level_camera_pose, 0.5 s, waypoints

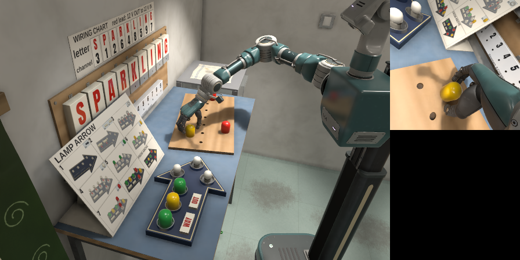R 0 711 1085, -1 100 0, -88 -1 -47, 58, tips 15 10 124, 23 83 126, 6 83 126, -10 40 66, -22 39 59. Base. Camera 758, 2 55 83, 100 -3 0
R500678521499600500412499453058t500500500i500500500m500500500r500500500l500500500 B500500500

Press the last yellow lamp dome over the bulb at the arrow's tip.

Rt499499500m499500500
